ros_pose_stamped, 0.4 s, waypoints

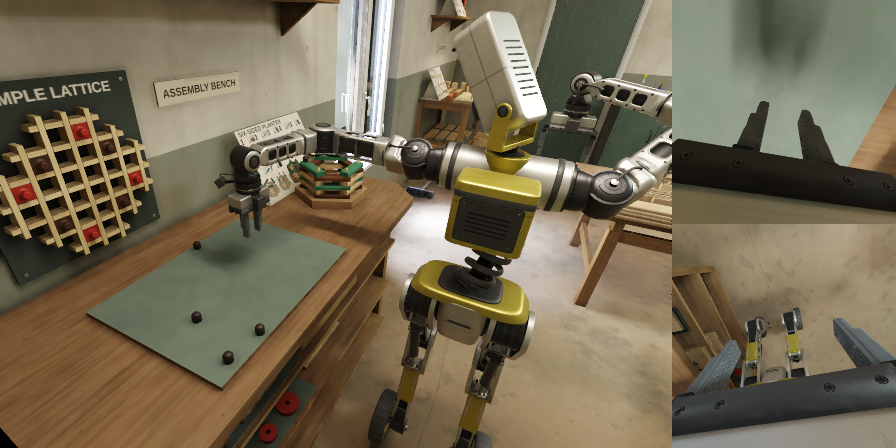R 378 -142 295, 0 0 -100, 0 -100 0, 110. L -239 584 113, 0 0 -100, 100 -5 0, 36. Base. Camera -907 -16 632, 78 39 -49, 47 -88 3
right_pose: {position: {x: 0.3779, y: -0.1417, z: 0.2951}, orientation: {x: -1.000, y: 0.000, z: 0.001, w: 0.000}}
right_gripper: {position: 0.1100}
left_pose: {position: {x: -0.2390, y: 0.5838, z: 0.1128}, orientation: {x: 0.725, y: 0.689, z: 0.002, w: 0.001}}
left_gripper: {position: 0.0356}
base: {forward: 0.0000, left: 0.0000, turn_left: 0.000}

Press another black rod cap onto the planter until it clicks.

right_pose: {position: {x: 0.3780, y: -0.1416, z: 0.2950}, orientation: {x: -1.000, y: 0.000, z: 0.000, w: 0.000}}
left_pose: {position: {x: -0.3940, y: 0.5422, z: 0.0768}, orientation: {x: 0.710, y: 0.705, z: 0.000, w: 0.000}}
base: {forward: -0.0002, left: 0.0000, turn_left: 0.000}
